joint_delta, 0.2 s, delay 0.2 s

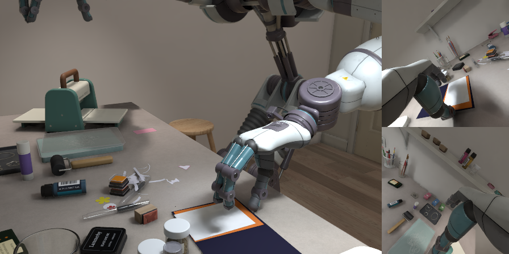R joints 128 23 -84 89 -117 84 -114, 851 43 1110, 0 0 -100, 100 0 0, 119, tips 21 -14 152, 30 130 154, 6 130 155. L joints 40 80 -32 99 8 -19 76, 736 596 793, 45 3 -89, -89 -7 -45, 75, tips 21 -9 153, 30 -104 154, 6 -104 154. Torso joints 395. Camera 1155 1010 1107, -57 -77 -29, -80 60 0

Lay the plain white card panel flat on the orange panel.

R500499500499500500500500 L463518526510474506538498t500497500i500500500m500500500
